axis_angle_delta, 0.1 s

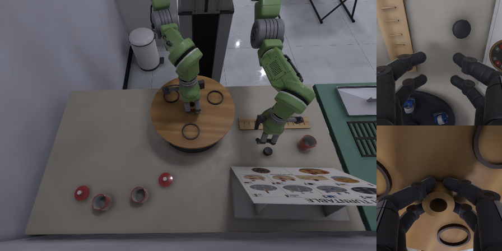R 447 -79 154, 1 5 -100, -98 -19 -2, 8, tips 20 -11 144, 18 13 145, -18 20 146, -18 -21 147. L 550 199 103, 0 0 -100, 100 -7 0, 36, tips 18 26 147, 18 -26 147, -18 -26 147, -18 25 146. Base. Camera 829 -74 774, -43 -3 -90, 0 100 -3

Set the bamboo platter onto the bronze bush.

right position: -0.2 0.0 -3.4; rotation: 0.30 -0.31 0.90 0.2; gripper: 0.0; thumb: -0.2 0.9 -0.5; index: 0.0 -2.0 -1.0; middle: 0.0 -2.5 -1.1; ring: 0.0 2.7 -1.2
left position: 0.0 0.0 0.0; gripper: 3.6; thumb: 0.0 0.0 0.0; index: 0.0 -0.1 0.0; middle: 0.0 0.0 0.0; ring: 0.0 0.0 0.0
base: 0.0 0.0 0.0
